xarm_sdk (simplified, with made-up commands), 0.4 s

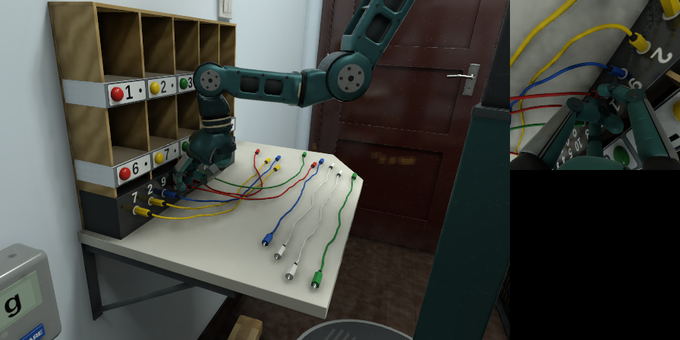R 411 304 48, 49 17 -86, 81 29 52, 20, tips 0 29 106, 11 7 151, -11 6 150. Base. Camera -150 751 353, 60 -72 -35, -76 -65 4
arm.set_servo_cartesian([411.2, 303.5, 48.4, 149.0, 0.2, 109.7])
arm.set_gripper_position(114)
arm.move_thumb(0.0, 29.3, 105.8)
arm.move_index(11.3, 6.5, 150.5)
arm.move_middle(-10.7, 6.2, 150.4)
base.move(0.0, 0.0, 0.0)

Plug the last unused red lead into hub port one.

arm.set_servo_cartesian([419.6, 308.0, 47.9, 148.6, 0.1, 109.5])
arm.set_gripper_position(99)
arm.move_thumb(0.0, 29.2, 105.9)
arm.move_index(-9.5, -5.3, 136.1)
arm.move_middle(9.9, -5.6, 136.0)
